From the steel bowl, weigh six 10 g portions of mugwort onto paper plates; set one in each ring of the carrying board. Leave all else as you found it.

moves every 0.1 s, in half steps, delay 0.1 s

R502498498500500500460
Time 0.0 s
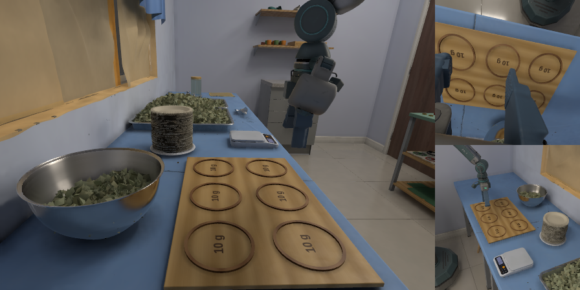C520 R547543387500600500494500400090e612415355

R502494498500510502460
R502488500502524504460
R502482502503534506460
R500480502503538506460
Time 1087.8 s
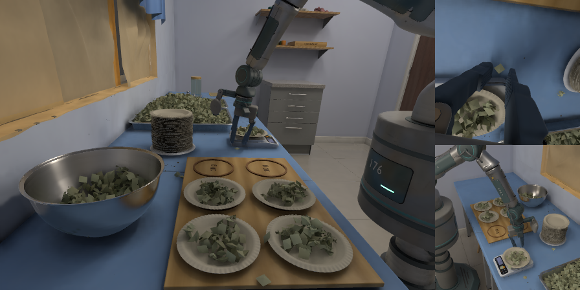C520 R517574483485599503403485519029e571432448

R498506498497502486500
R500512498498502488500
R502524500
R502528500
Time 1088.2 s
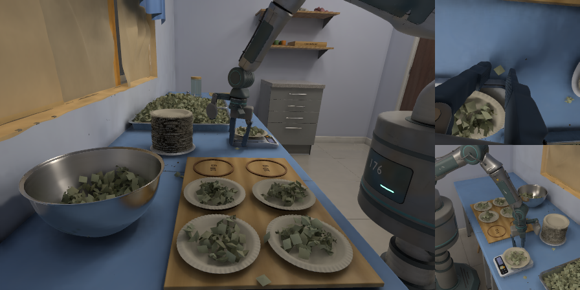C520 R517577483494600501402494520032e568436448

R502524498
R505510497
R515502495
R527498494
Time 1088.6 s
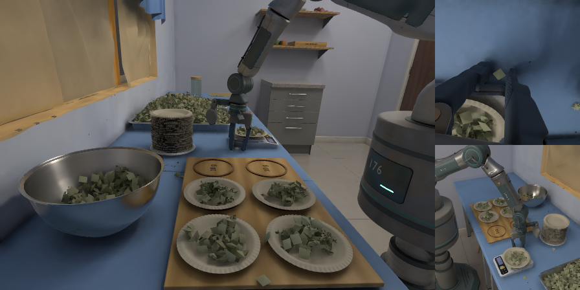C520 R517581483494600501402494520032e566440449

R535498493
R541498491
R545498489
R547498488
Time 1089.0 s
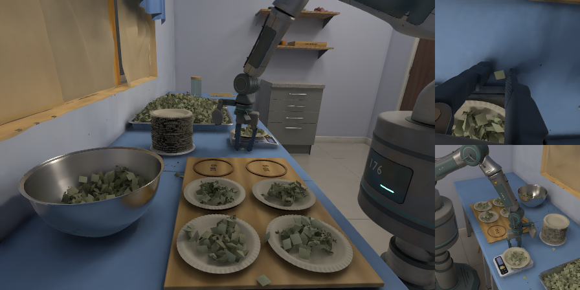C520 R524581482494600501402494520032e568438450

R547498488
R547498490
R545498491
R537498492
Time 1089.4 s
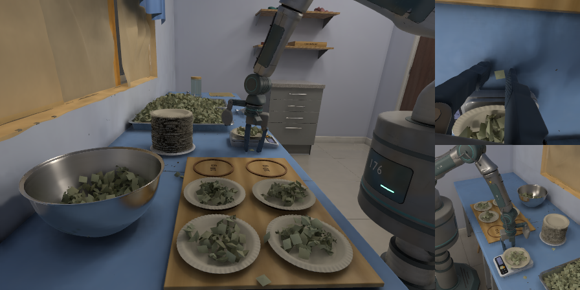C520 R533581480493600501402493520032e572434450

R521498493
hold
hold
hold
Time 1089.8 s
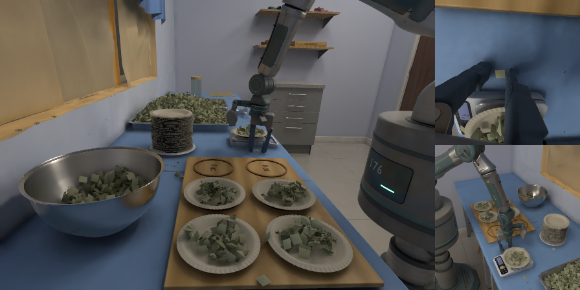C520 R536581479494600501402494520032e573432451

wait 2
R503498497
R519498494500496500500
R537498492500492500500
R551498490500488500500
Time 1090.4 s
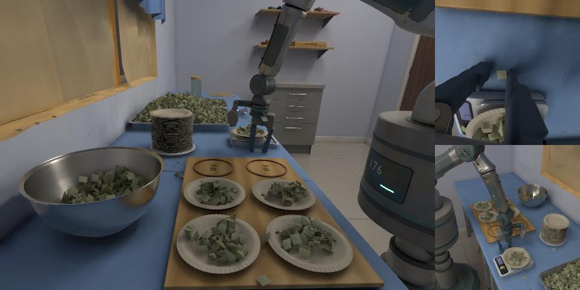C520 R538581479494600501402494518032e574432451

R552498493500488500500
R549496492500488500500
R548496495500488500500
R550498494500488500500
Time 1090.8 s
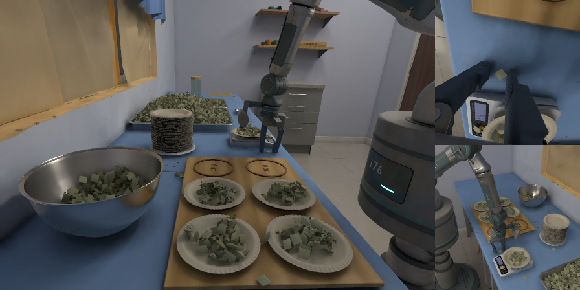C520 R548581478494600501401494510032e578429453

R550498495500488500500
R550496496500488500500
R550496497500488500500
R548498498500488500500
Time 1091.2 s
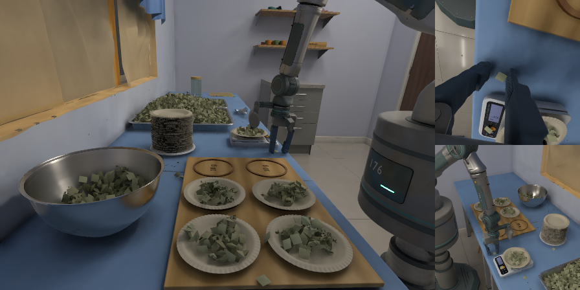C520 R557581477494600500400494501032e582427455

R546498497500488498500
R532498498
hold
R502498498500500500500
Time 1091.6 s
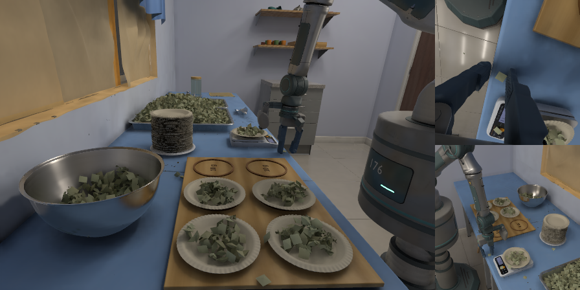C520 R565581477494600500400494495032e586426457

hold
R502498498
hold
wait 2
R500496498500500504504
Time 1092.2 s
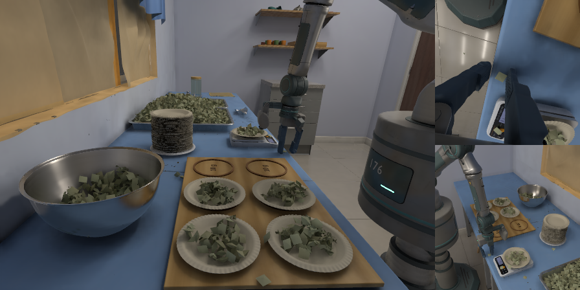C520 R565581477495600500400495495032e586426457

R498496500500500508500
R498496504499500512500
R498498506499500512500
R498498504499500512500
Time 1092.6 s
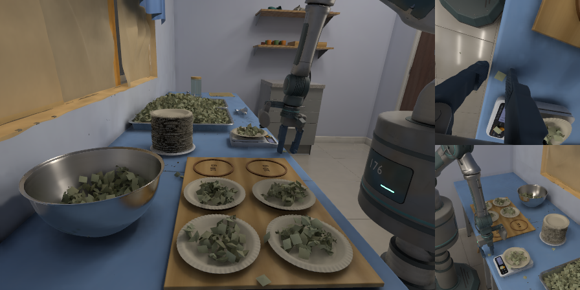C520 R564581478489599499401489495036e588426458

R498498502499500512500
R500498500499500514500
R502498500499500516500
R502498498499500518500
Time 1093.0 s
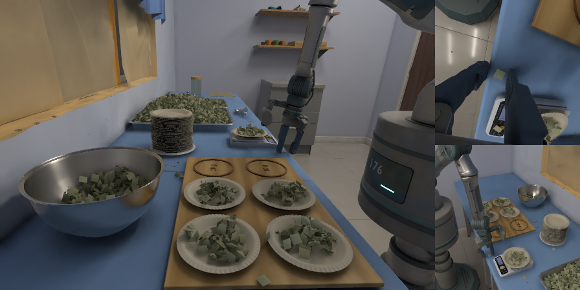C520 R564581478481598498402481495036e590426460

R502498500501500520500
R500498500501500526500
R502498500501500528495
R506496500501500528500
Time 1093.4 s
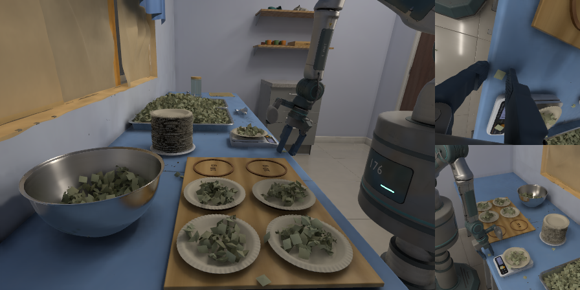C520 R564581478467594498406467496036e595427464

R512496500501500528489
R514496501499500526500
R512496500499500526491
R510496498499500526500
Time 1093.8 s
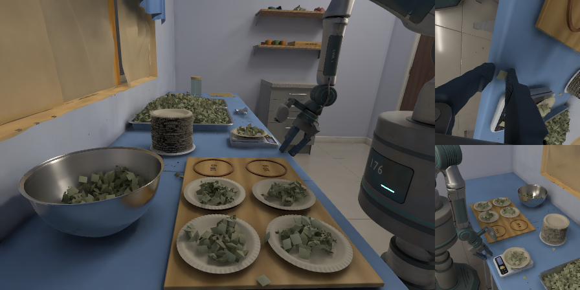C520 R566581479450587498413450496024e602431471

R510496498499500526500
hold
R504498498500500506500
hold
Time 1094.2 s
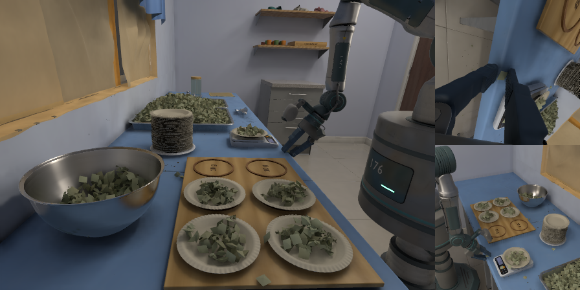C520 R568581479439579497421439496020e609435477

hold
hold
hold
hold
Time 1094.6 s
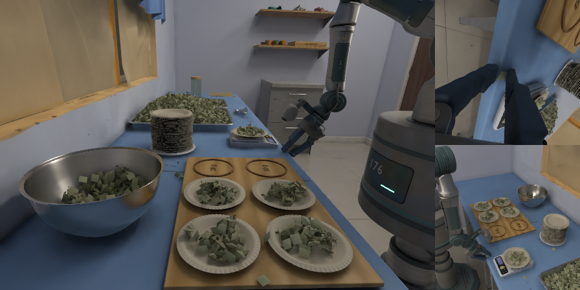C520 R567581479439579497421439496020e609436477

R502498500
hold
hold
R500498498
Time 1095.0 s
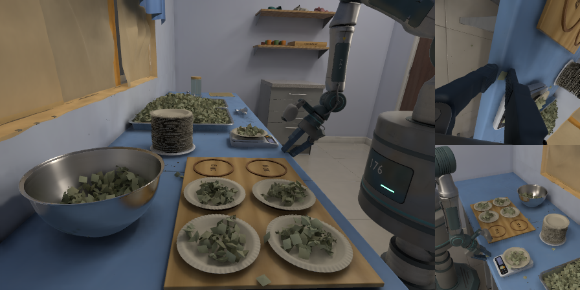C520 R568581479439579497421439496020e609436477

hold
hold
hold
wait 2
R500498498500500512504
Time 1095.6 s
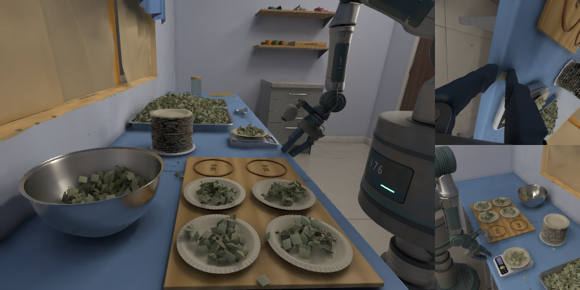C520 R567581479439579497421439496020e609436477

R498498498499500524500
R502498498499500532500
R502498500499500530500
R506498498499500524496
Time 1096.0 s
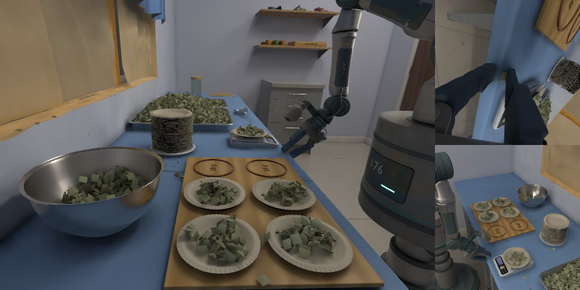C520 R567581479429571497429429496024e614441482

R508496498499500520493
R508496498499500516500
R506498498500500512500
R504498498
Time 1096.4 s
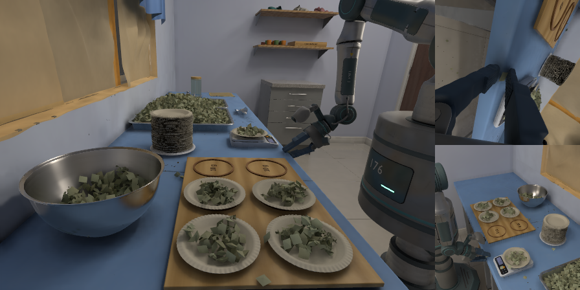C520 R568581479420560496440420497017e620448487

hold
hold
hold
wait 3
R504498500500500500496
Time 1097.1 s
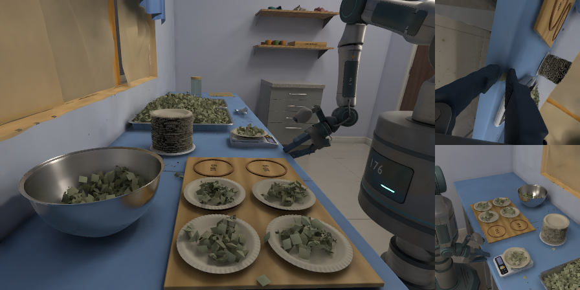C520 R569581479418558496442418497017e621450487

R504498500500500500493
R506498498
R504498498500500500492
R506498498
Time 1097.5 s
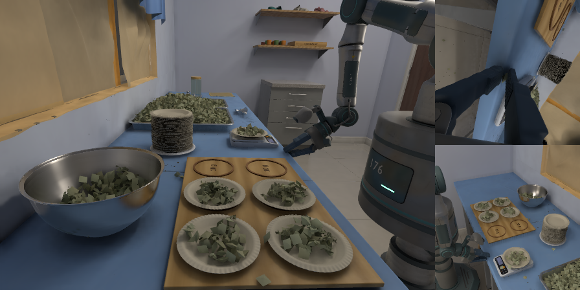C520 R569581479419558496442418497009e622450487

hold
hold
hold
hold
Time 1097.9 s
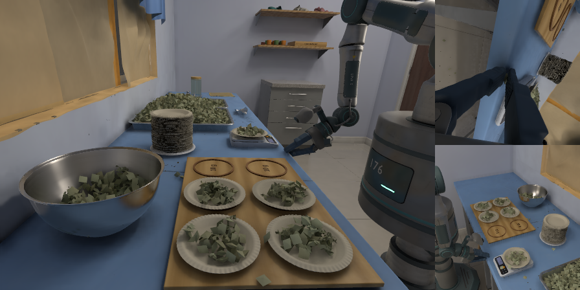C520 R570582479419558496442418497006e622450488

hold
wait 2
R502496498500500500503
R502496498500500500503
R502498498500500500503
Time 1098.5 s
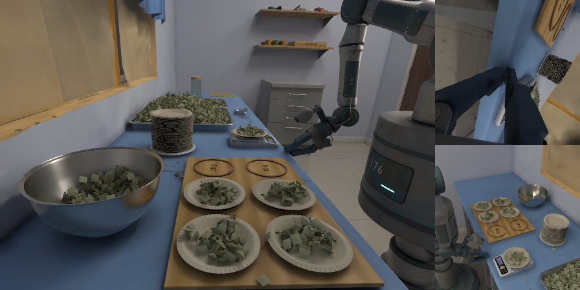C520 R570581479419558496442419497006e622450488

hold
R502496498
R502492498
R502486498
